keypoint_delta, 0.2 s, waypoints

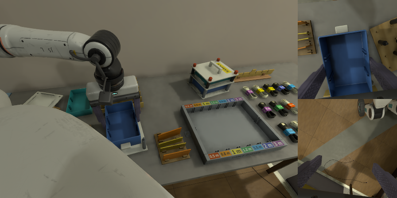R 492 285 -156, 0 100 0, -54 0 84, 128. L -94 393 277, 1 100 0, -97 1 -26, 101. Base. Head 40 46. Camera 503, 0 72 70, 100 0 0

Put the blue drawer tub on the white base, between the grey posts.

R500500499501501502500500501 L499545500505500501496500497 B500500500 E499500
